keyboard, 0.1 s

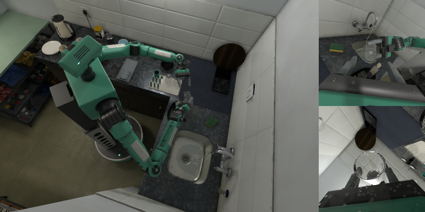R 271 1121 584, 53 20 82, -57 80 18, 59. L 240 1075 688, 22 35 -91, -90 -29 -32, 82. Base. Camera 2223, 3 91 42, 100 -4 0

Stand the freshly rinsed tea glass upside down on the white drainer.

R> x10
